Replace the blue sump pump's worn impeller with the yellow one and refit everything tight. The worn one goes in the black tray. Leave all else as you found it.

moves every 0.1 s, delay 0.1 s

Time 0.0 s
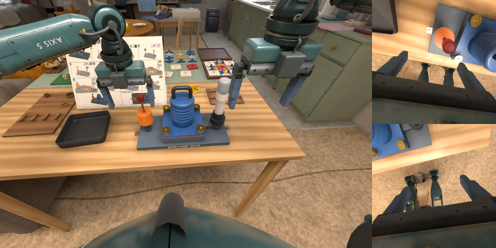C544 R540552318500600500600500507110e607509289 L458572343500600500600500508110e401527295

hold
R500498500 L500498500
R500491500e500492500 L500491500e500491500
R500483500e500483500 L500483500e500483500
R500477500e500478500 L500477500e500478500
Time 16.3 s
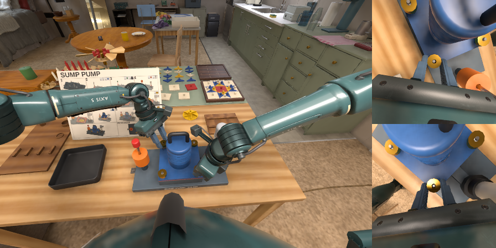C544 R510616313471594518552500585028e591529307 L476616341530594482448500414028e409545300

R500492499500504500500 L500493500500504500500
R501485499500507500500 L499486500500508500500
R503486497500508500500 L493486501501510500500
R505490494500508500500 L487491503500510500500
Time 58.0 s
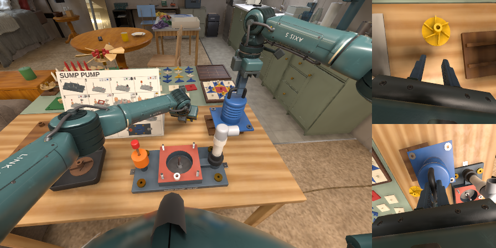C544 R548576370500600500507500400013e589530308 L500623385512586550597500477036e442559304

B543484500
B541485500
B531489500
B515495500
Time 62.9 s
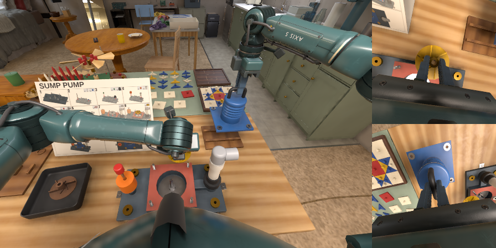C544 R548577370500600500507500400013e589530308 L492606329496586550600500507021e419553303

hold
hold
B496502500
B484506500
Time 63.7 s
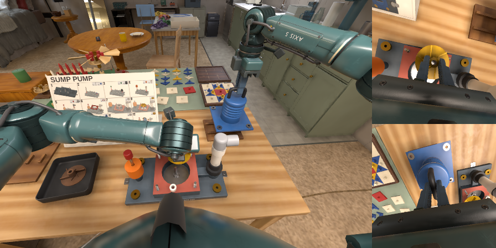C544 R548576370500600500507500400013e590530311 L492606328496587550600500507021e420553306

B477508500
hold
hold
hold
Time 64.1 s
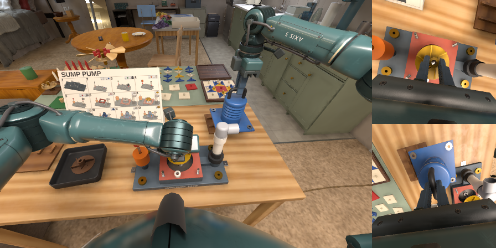C544 R548576370500600499507500400013e589530308 L492606328496586550600500507021e419553303

hold
hold
hold
hold
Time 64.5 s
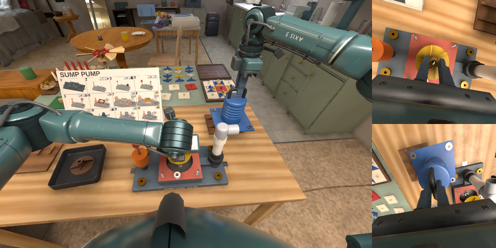C544 R548576370500600500507500400013e589530308 L492606328496587550600500507021e419553303

hold
hold
L500504499
L500508500
L500511500
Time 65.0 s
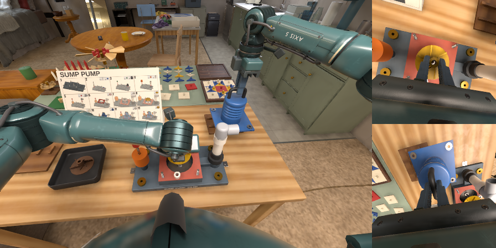C544 R548577370500600500507500400013e589530308 L492607328496587550600500507021e419554303

L499511499
L500514499
L500518499
L499520499
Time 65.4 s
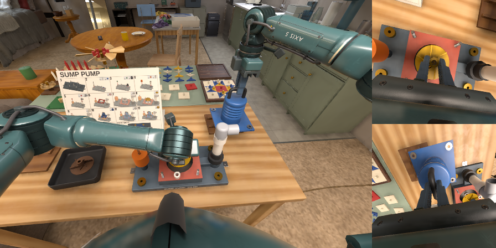C544 R548577370500600500507500400013e589530308 L492612328496587550600500507021e420556302

L499518499
L500515499
L500511498
hold
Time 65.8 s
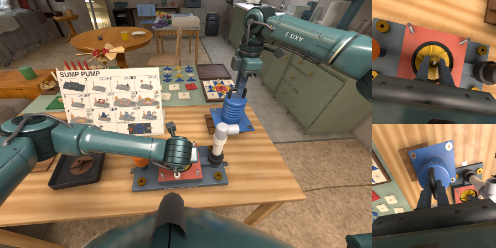C544 R548577370500600500507500400013e589530308 L492621328496587550600500507021e420561301

L499501499
hold
hold
L500499499500500500515
hold
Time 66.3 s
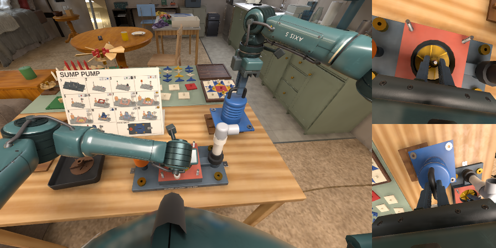C544 R548577370500600500507500400013e589530308 L492622328496587550600500507021e420561301

hold
hold
L500498499499500500500
L500492499496500500500
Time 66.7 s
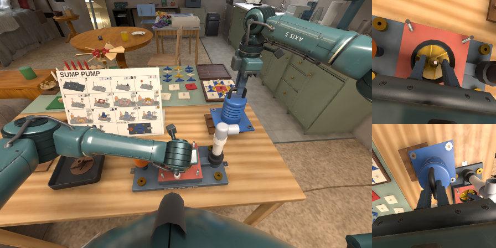C544 R548577370500600500507500400013e589530308 L492622328496587550600500507036e420561301

L499486499492500499500
L499480499490500499500
L499478498489500499500
L499484493486500499500
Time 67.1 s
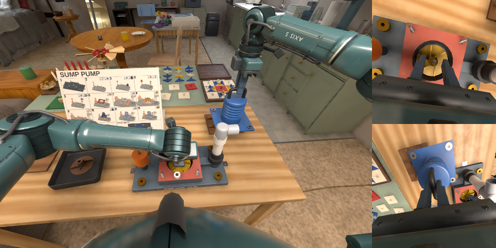C544 R548577370500600500507500400013e589530308 L492617328497591541600500506036e419557302

L499494485483500499500
L498502476482500499500
L497507470483500499500
L497510469485500499500
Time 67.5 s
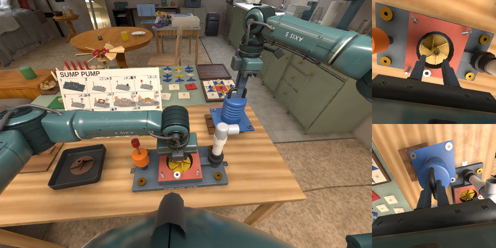C544 R548577370500600500507500400013e589530308 L492613322499598518600500507036e418556302

L498509472488500499500
L498505483
L499502493498500500500
hold
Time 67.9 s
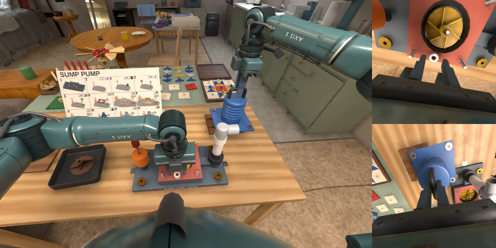C544 R548577370500600500507500400013e589530308 L491617312500600501600500506036e417559300

hold
L500499500
hold
L500499500
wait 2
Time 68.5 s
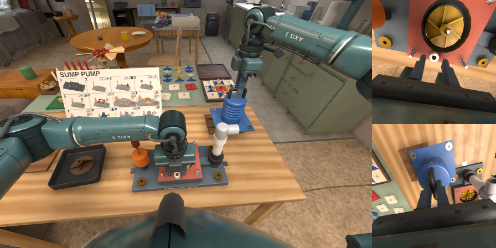C544 R548577370500600500507500400013e589530308 L491617311500600500600500506036e417559300

L500509500
L500517500
L500513500
hold
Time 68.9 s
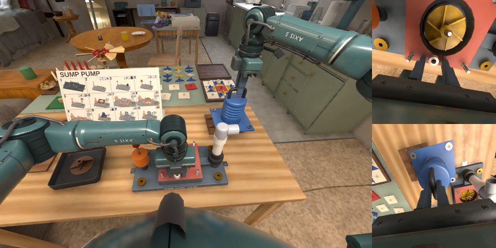C544 R548577370500600500507500400013e589530308 L491621312500600500600500506036e417561300

hold
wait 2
L500499499500500500477
hold
hold
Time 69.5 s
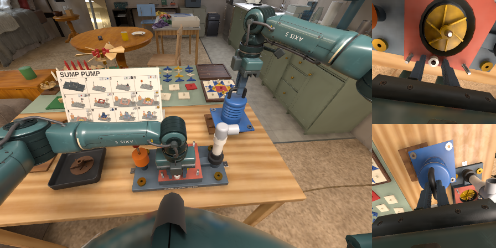C544 R548577370500600500507500400013e589530308 L491622312500600500600500506033e417562300

hold
hold
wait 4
L499496499
L499491500
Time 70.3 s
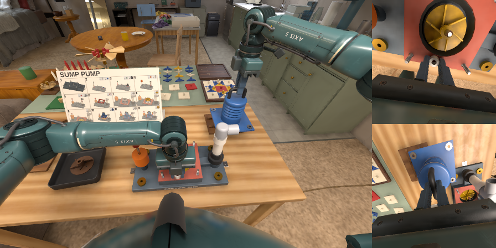C544 R548577370500600500507500400013e589530308 L491622312500600500600500506021e417562300

L501482506
L502476513
L502478521
L502485525
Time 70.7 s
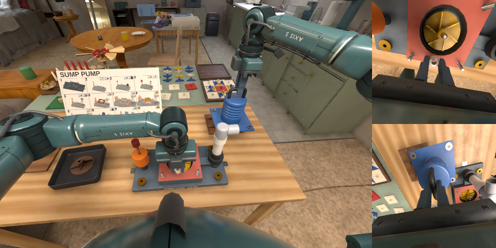C544 R548577370500600500507500400013e589530308 L492615315500600500600500506021e418558301

L502495526
L501503523501500499500
L500504514
hold
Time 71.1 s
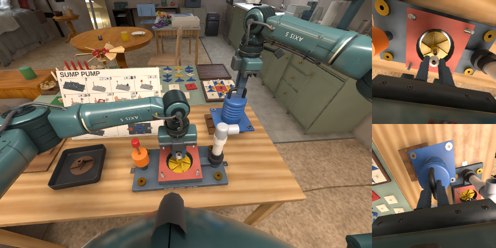C544 R548577370500600500507500400013e589530308 L492612326500600500600500507021e421555303

hold
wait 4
L500500499
hold
hold
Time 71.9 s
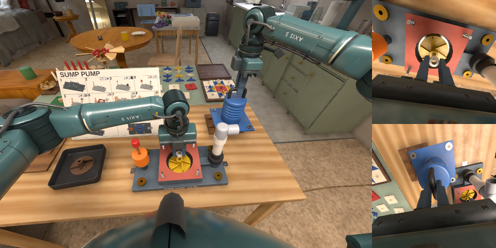C544 R548577370500600500507500400013e589530308 L492613327501600500600499506021e421556303

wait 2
L500500499
L500504499
L500508499e501509498
L500510499e502509498
L500511499
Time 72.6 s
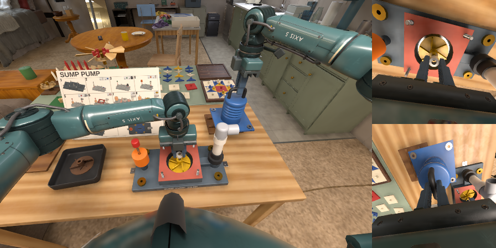C544 R548577370500600500507500400013e589530308 L492615327501600500600499506021e421557302

L500510499
L500508499
L500504499
hold
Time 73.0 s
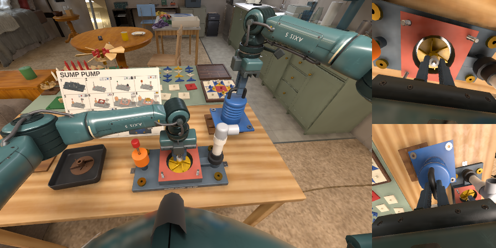C544 R548577370500600500507500400013e589530308 L493620327500600500600500506021e422560302

hold
L500499499500500500519
hold
hold
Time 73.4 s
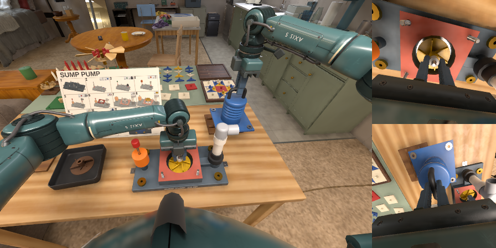C544 R548577370500600500507500400013e589530308 L493620327500600500600500506025e422560302

L499499499
hold
hold
R497490498 L500496499502502500500
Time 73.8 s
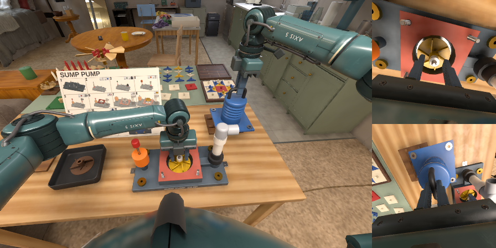C544 R548577370500600500507500400013e589530308 L492620327500600500600500506040e422560302

R492482497501500500500 L500489499504505499500
R485475495 L499484499506508498500
R479473494502500501500 L499482499507509497500
R473474493503500501500 L497483496507510498500
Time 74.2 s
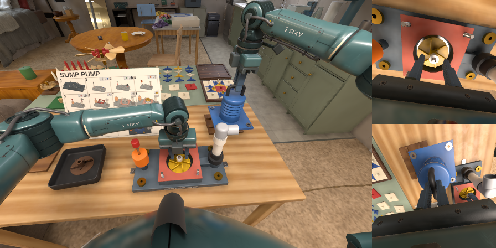C544 R544572369500600500507500400013e588528308 L492616327502600505600498499040e420558302

R467476492504500501500 L493485492507510498500
R462479491505500500500 L484489484507510498500
R457483490505500500500 L474493476507509498500
R454487487505500501500 L465499471508509499500
